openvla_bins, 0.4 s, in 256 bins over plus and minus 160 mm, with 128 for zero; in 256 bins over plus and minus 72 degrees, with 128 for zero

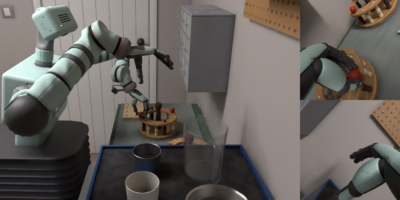R 16 -81 872, 43 80 43, 89 -46 -2, 81, tips 13 -10 103, 18 89 104, 3 90 105. L -44 62 1328, 0 92 38, -96 -11 26, 16, tips 13 -24 104, 20 -53 105, 5 -53 105. Base. Camera 710, 0 -92 -39

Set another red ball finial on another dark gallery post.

128 128 128 128 128 128 255 128 128 128 128 128 128 128 128 128 138 122 143 129 125 127 3 128 128 128 128 128 128 128 128 128 128 128 128
